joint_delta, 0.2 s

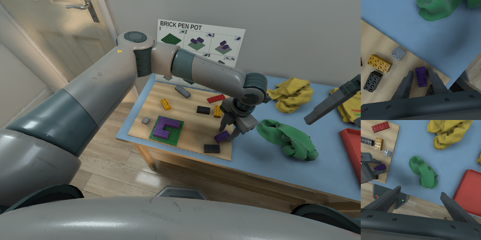R joints 99 82 -75 134 108 -106 55, 369 -419 236, 0 0 -100, 0 -100 0, 128. L joints 86 -7 -98 101 85 -83 -130, 417 -174 33, -1 0 -100, -85 -53 0, 48. Torso joints 616. Camera 125 2 568, 55 4 -84, 7 -100 0

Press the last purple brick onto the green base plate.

L496500496500495503501500
